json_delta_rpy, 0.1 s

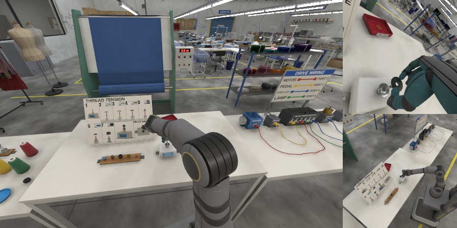R 501 -40 113, 0 0 -100, 54 -84 0, 12, tips 14 21 91, 14 56 92, 5 37 57. Base. Camera 22 126 636, 77 -30 -57, -37 -93 0

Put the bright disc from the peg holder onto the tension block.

{"arm": {"position": {"x": 0.2, "y": -0.5, "z": -0.9}, "grip": 0.00}}
